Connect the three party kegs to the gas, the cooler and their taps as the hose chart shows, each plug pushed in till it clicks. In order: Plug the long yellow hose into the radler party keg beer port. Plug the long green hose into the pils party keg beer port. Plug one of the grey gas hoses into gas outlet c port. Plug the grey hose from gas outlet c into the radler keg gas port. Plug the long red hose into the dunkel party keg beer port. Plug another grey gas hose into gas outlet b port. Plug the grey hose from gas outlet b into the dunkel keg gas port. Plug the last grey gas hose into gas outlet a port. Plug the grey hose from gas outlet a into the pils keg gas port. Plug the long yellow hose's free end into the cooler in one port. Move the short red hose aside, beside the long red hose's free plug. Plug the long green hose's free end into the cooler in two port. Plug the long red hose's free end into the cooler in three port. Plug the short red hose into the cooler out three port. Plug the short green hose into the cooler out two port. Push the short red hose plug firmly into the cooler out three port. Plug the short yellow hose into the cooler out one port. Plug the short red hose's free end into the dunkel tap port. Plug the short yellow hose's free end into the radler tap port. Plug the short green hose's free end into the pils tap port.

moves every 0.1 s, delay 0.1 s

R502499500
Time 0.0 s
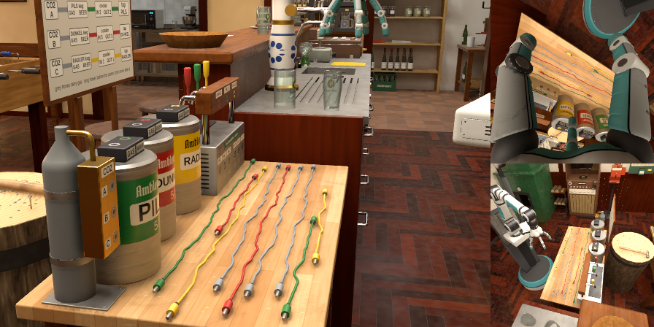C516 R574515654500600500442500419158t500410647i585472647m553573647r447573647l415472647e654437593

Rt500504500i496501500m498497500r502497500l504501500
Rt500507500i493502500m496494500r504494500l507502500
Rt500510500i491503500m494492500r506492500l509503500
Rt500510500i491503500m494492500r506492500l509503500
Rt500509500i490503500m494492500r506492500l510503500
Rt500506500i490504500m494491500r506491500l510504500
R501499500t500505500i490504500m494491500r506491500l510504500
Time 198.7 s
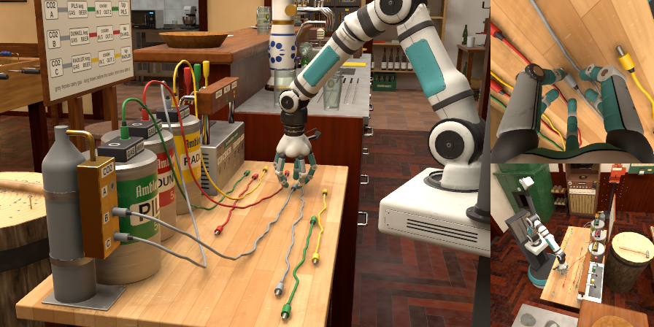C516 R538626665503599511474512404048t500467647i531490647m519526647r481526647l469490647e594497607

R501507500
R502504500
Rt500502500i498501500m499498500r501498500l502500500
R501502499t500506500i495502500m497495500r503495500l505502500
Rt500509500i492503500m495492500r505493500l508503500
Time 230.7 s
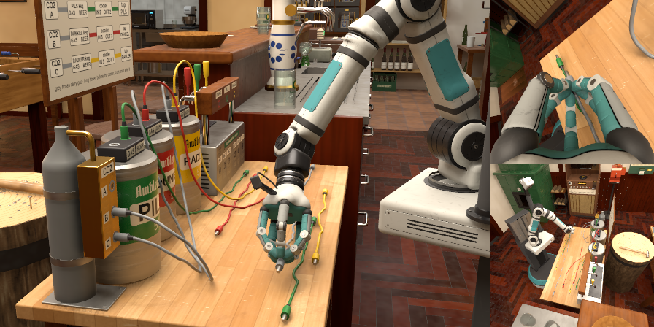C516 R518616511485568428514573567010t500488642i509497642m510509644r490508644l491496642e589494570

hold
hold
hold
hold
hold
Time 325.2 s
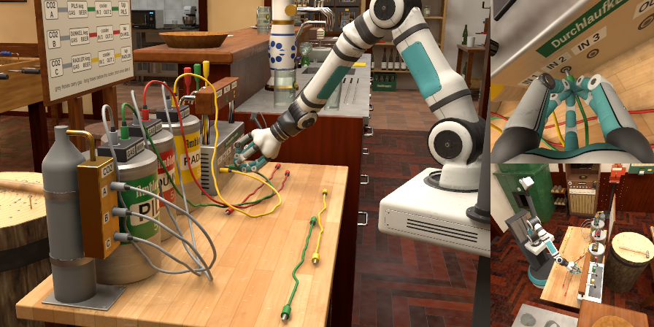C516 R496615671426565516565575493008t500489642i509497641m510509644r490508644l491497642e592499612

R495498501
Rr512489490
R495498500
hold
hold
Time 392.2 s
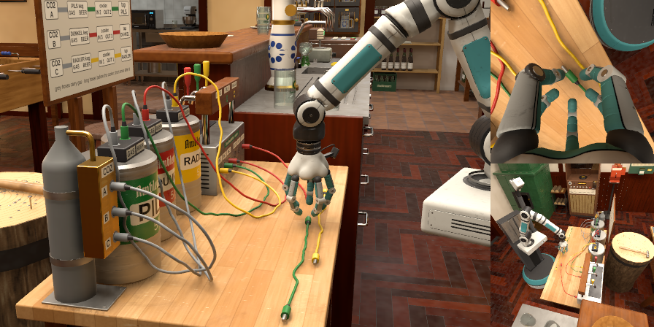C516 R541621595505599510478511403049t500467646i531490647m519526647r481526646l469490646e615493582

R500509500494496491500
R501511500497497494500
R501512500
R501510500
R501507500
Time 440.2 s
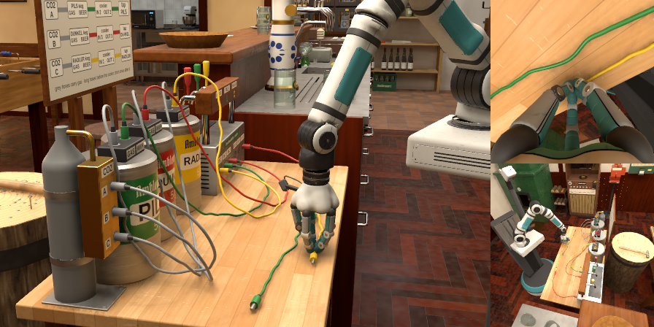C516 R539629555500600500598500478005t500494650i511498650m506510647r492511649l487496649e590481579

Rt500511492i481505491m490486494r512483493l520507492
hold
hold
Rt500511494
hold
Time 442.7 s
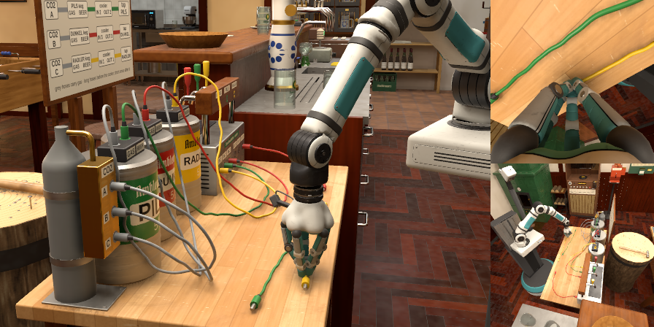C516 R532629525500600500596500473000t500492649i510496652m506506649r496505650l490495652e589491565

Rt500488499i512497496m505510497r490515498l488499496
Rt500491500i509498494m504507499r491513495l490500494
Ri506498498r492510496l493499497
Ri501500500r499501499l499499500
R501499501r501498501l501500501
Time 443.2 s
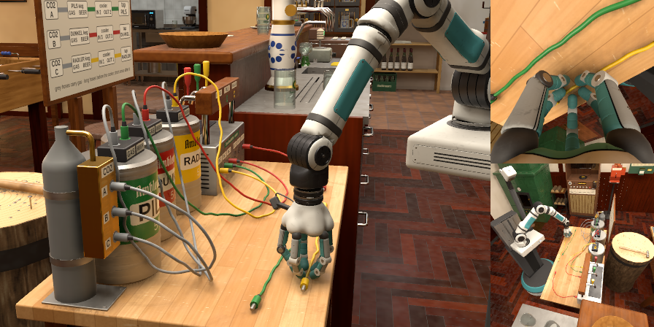C516 R532630525500600500596500473025t500480647i520494645m511515646r487519645l480494645e589492564

hold
Ri499500500
hold
R501498500t500499500i501499500m501502500r500501500l499499500
R501493500t500495500i504498500m503505500r497503501l495498501
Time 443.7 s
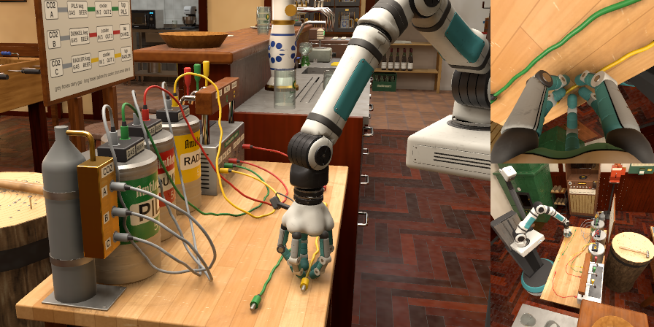C516 R532630525500600500596500473024t500480647i520494647m511516647r488517646l481494646e589491564

R501487501t500492500i508498500m505507500r495506501l492497501
R501480501t500490500i510497500m506509500r494508500l490497500
R501478501t500492500m505507500r495507500l492498500
R501484500i505498500
hold
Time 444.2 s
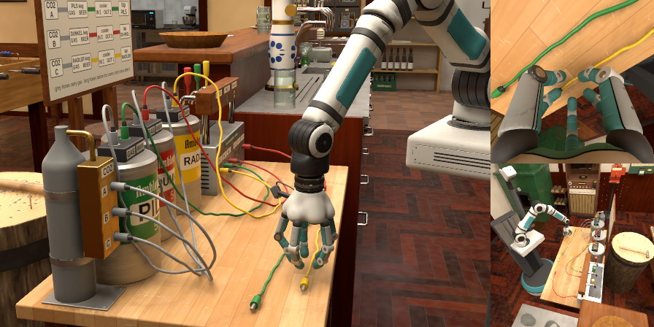C516 R532622525500600500596500473044t500469647i528491647m517524646r482524647l472491646e591487566

hold
hold
R501495509500506500500
R502491519501513500500
R503490525501517500500
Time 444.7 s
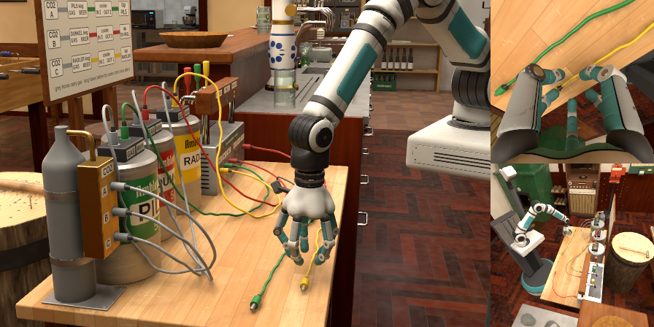C516 R532621526500600500595500470049t500468647i531490647m519526646r481526647l469490647e592486567

R503493527501518500500
R503495529502519500500
R504497529502519500500
R504499529502519500500
R504499529502519501500
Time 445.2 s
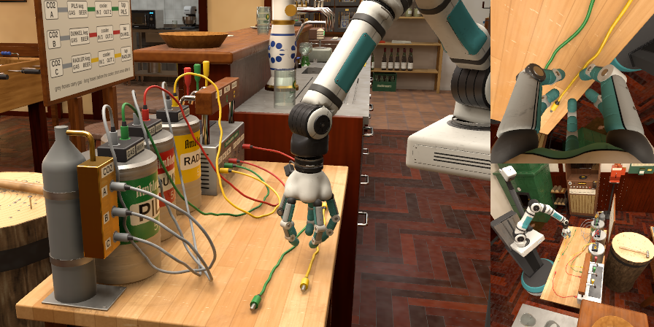C516 R534617541500600502580501440049t500468647i531490647m519526646r481526647l469490647e594480575

R505499529502519501500
R505499529502519500500
R504499529501519500500
R505498529501519500500
R505496529502519501500
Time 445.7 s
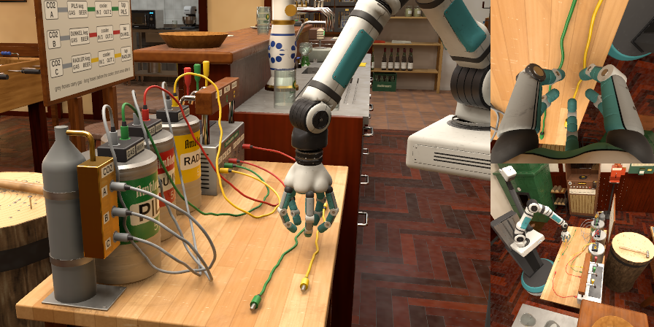C516 R536617556501600505553503415049t500468647i531490647m519526646r481526647l469490647e595477581

R505496529502519501500
R505496529502518500500
R505495529502518500500
R506495529502519501500
R505495528502519501500
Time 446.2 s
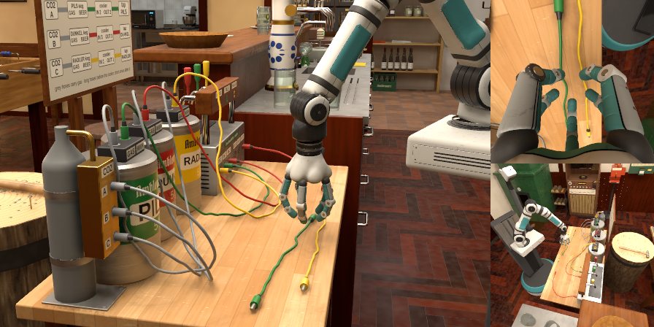C516 R538616572502600507520506402049t500468647i531490647m519526646r481526647l469490647e597473588

R506495528502519501500
R505495528501519501500
R506496529501519501500
R506497528502519501500
R506498526502517501500
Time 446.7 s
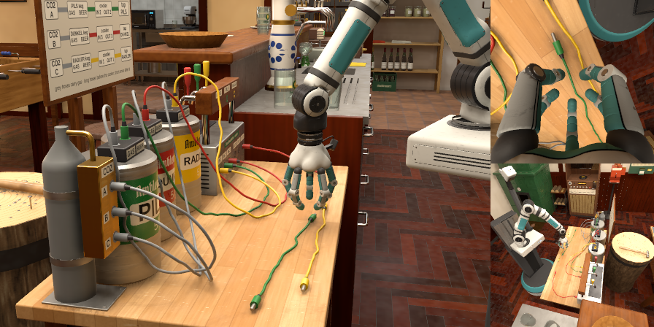C516 R540613588503600508484509402049t500468647i531490647m519526646r481526647l469490647e599470595

R505499523502515501500
R505502520501513500500
R504506515501510500500
R503511509501506500500
R502514504
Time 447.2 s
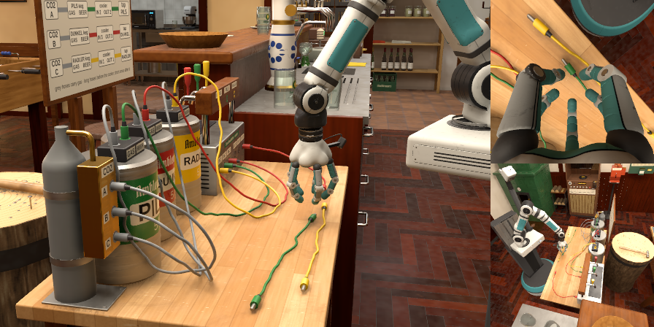C516 R543615599505599509458511410049t500467647i531490647m519526646r481526647l469490647e599470600

R502511502
R502507501
R502503501
R501502500
R501500500
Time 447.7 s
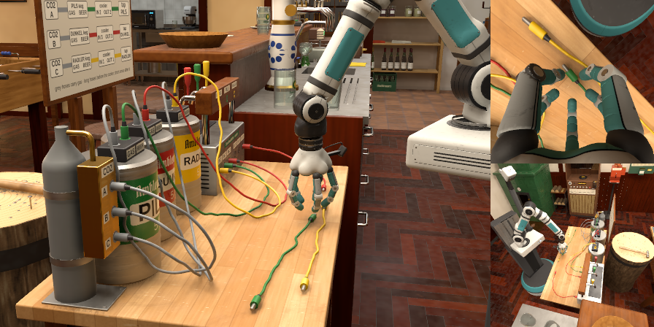C516 R543620600505599510457511411049t500467647i531490647m519526646r481526647l469490647e595472600

hold
hold
hold
R502509500500497501500
R502518499500495501500
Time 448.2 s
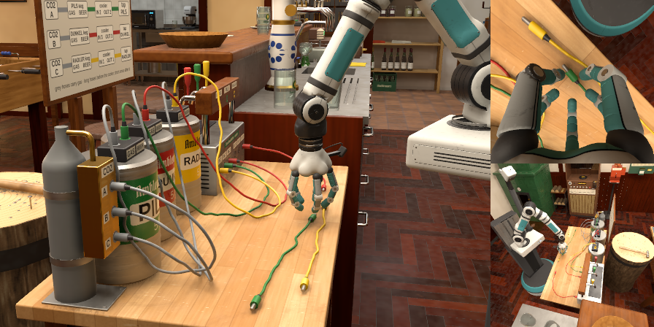C516 R543620600505599510457511411049t500467647i531490647m519526646r481526647l469490647e595472600

R502519499
R501515500500499500500
R501511500
R501507500
R501503500
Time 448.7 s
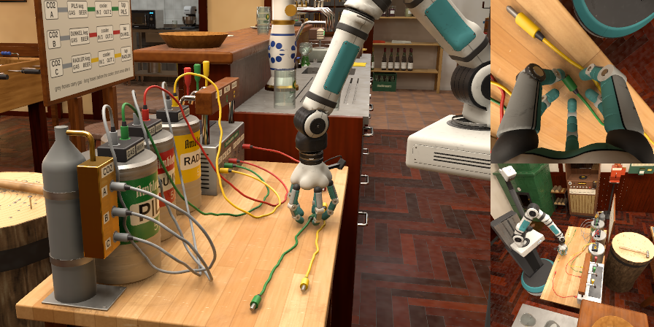C516 R543629600504599510461511409049t500467647i531490647m519526646r481526647l469490647e589477599

R501503500t500502500i498501500m499499500r502498500l502500500
Rt500506500i495502500m497496500r504495500l506501500
Rt500509500i492503500m495493500r506493500l509503500
Rt500511500i495502500m494492500r504495500l505502500
R501504499500500500500t500507500i495502500m497496500r504495500l506502500
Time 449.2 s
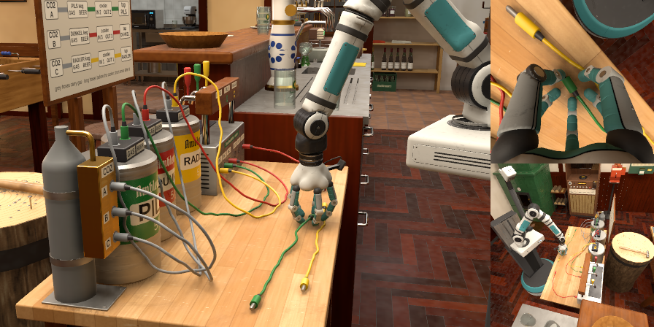C516 R543629600505599511461512409042t500469647i527491647m517523647r484522647l474491647e589477599

R501505499500500500500t500508499i495501500m498496500
R500505499500500500500t500507497i496501498m498497498r503496498l504501498
R500505499500500500500t500510496i494502497m496494497r504494497l507502497
R500505498500500500500i495502497l506502497
hold
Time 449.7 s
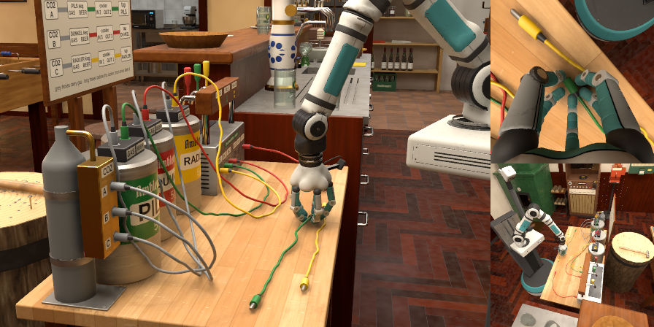C516 R544629601506599515461516409029t500471648i519494645m512516645r489516646l481494645e588478598

hold
Ri499500500
hold
R500504499499500500500
R500504497505500498500t500509497i501500501m499500500r500500499l499500501
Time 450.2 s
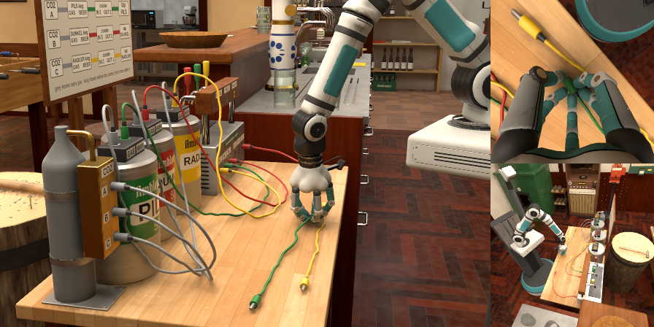C516 R544629600507599516461517409027t500471648i516495644m511514645r490514645l485495644e588478597

R500503496511500496500i502499501r500501500l498499501
R500501496514500494500t500506498i503499501m500501500l497499501
R500500498515500493500t500504499m501501501r500501501
R500500498516500493500t500503499
R501500498516500494500m501501501r499501501
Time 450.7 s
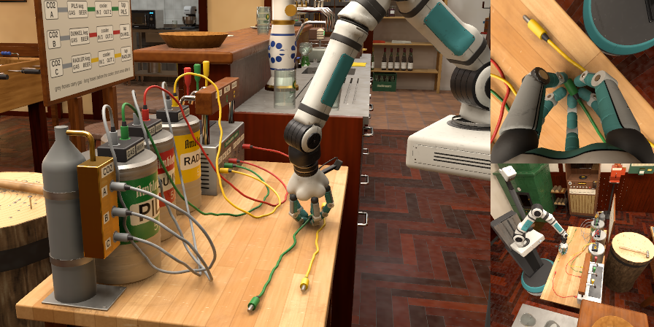C516 R543630599515592535464538415024t500475647i518494645m511514644r490514644l483494645e584484590

R501500498517500494500
R500501499517500493500m500502501r499502501
R500501499517500493500i501500501l499500501
R501501499516500494500
R501502499510500496500
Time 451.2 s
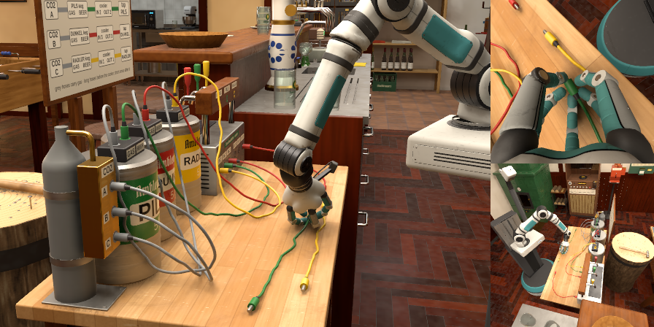C516 R543629599526575561470566431025t500474647i519494645m511514644r490514645l482494645e578495580

R502502501r500502501
hold
hold
Rt500506498i495501498m497498499r504497498l505502498
Rt500511495i488504494m493493495r508492494l512504494
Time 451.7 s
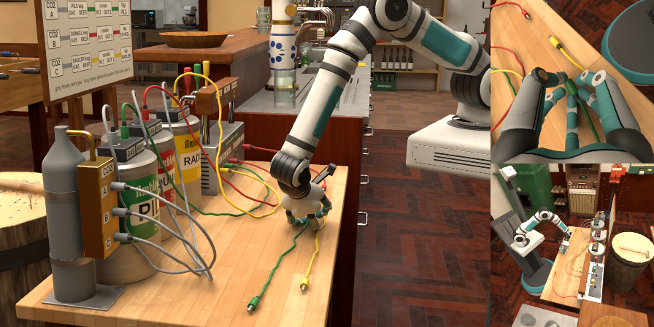C516 R543628598528569566472572436025t500474647i520494646m510514645r489514645l481494646e576499577

Rt500517492i482506489m489487490r512487489l518506489
Rr511488490
Ri489504493l511504492
Rm490489492l511503493
Rt500517491
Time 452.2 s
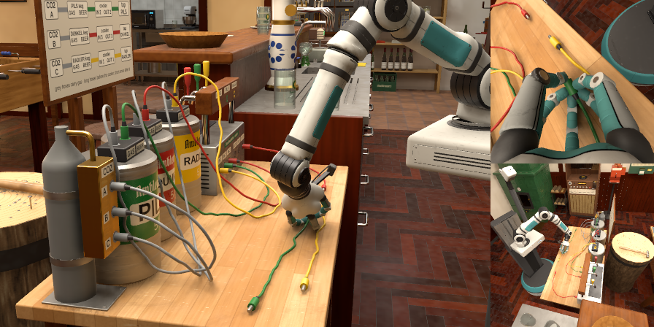C516 R543629598528569566473572436021t500475647i514496643m509512643r491512643l487496643e576499577

hold
R502499502
R502496502
R501489501m489488491r511489492
R501481500
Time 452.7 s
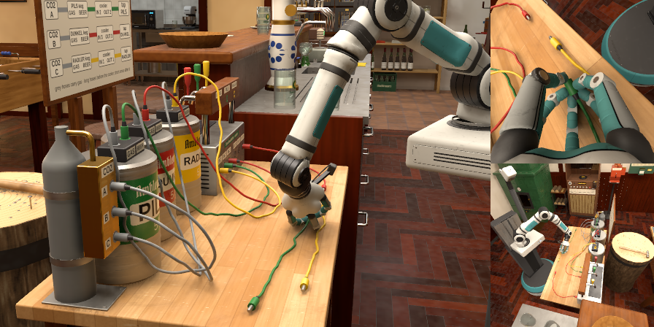C516 R543628599528569567473572437021t500475647i514496643m509513644r491513643l487496643e576499577

R501476500
R501474501
R501479500r511488491l510504494
R501490500
hold
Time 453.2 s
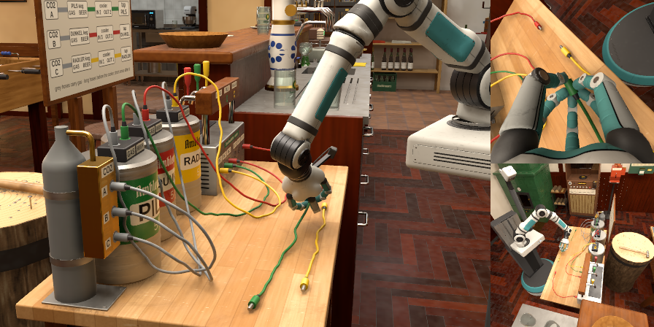C516 R543617599528569567473572437021t500476647i514496643m509513644r491513644l487497643e581491579

hold
hold
R501510500
R501522500
R501527500
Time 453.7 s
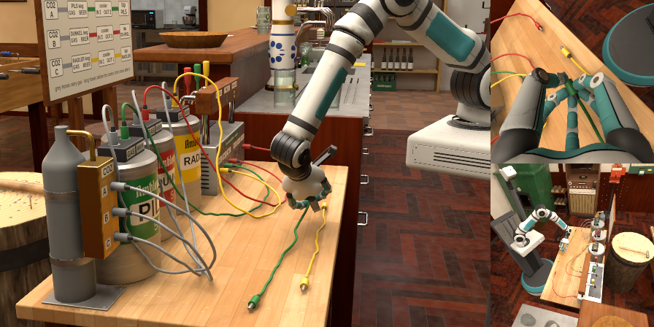C516 R543618599528569567473573437022t500476647i514496643m509513644r491513644l487497643e580492579

R501524500
R501514500
R501504500500500500500
Ri490503494m488487490
hold
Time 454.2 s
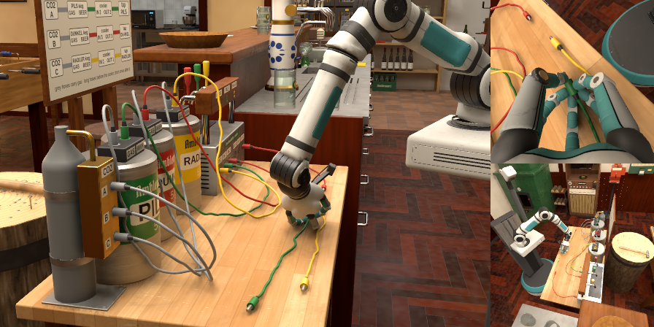C516 R543628599529568567473573437021t500476647i514496643m509513644r491513644l487497643e576499577

Rt500515492i492503495m490489491r509490492l508503495
Rt500513494i495502497m492492494r507493495l504502497
Rt500511495i497501498m493494495r506495496l502502498
Rt500510496i499500499m494495496r505496497l501501499
Rt500509496i499500500m495495496r505496497
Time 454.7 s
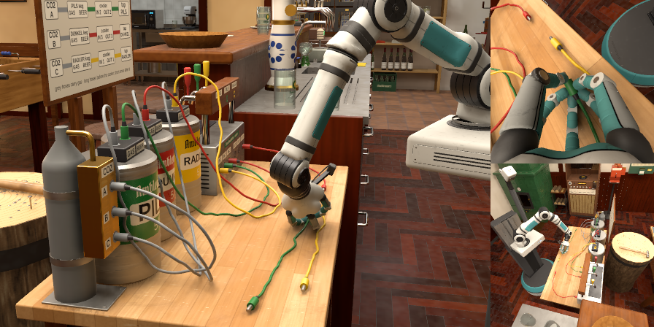C516 R543628599529568567473573437022t500475647i514497643m509514644r491513644l486497643e576499577

R501498501i500500501m495496497r505497497l501500500
Rt500508496m496496497r504497498l500500501
R501497500t500507497i501500500m496496498r504498498l499500501
R501495500m496497498r503498499
R501491500t500506498i502499500m497497498l499500500
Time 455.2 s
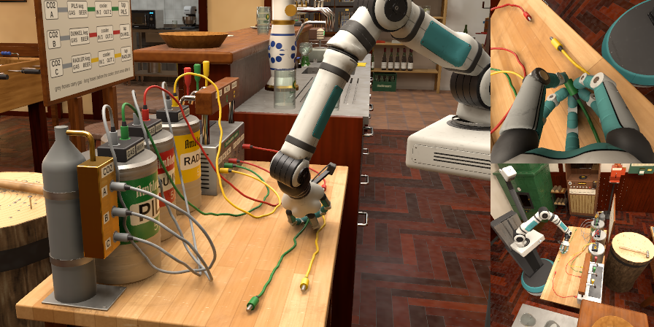C516 R543628599529568567473573437023t500475647i515496644m510515644r491514645l485497644e576499577

R501488500t500504498m497498498r502499499l500499499
R501486500t500501499i500500501m499499499r501499499l500500499
R501486501t500499500i499501500m500499500r500500499l500500501
R501488501i500501500m501500500l499500501
R501490500t500499500i501500500r500501500
